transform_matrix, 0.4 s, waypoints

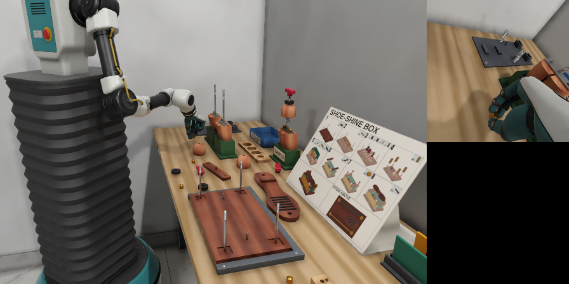R 358 -294 54, 0 14 -99, 100 3 0, 6, tips 15 37 124, 24 58 126, 6 58 126, -9 40 59, -21 40 53. Base. Camera -842 -1169 536, 80 50 -33, 53 -85 -1
matrix: -0.026 1.000 -0.002 0.358 0.990 0.026 0.137 -0.294 0.137 0.002 -0.991 0.054; gripper: 0.006; thumb: 0.015 0.037 0.124; index: 0.024 0.058 0.126; middle: 0.006 0.058 0.126; ring: -0.009 0.040 0.059; little: -0.021 0.040 0.053
base: 0.000 0.000 0.000

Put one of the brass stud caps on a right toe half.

matrix: -0.018 1.000 0.001 0.358 0.991 0.018 0.133 -0.295 0.133 0.004 -0.991 0.058; gripper: 0.000; thumb: 0.016 0.046 0.122; index: 0.023 0.052 0.124; middle: 0.006 0.052 0.123; ring: -0.009 0.041 0.057; little: -0.021 0.041 0.052
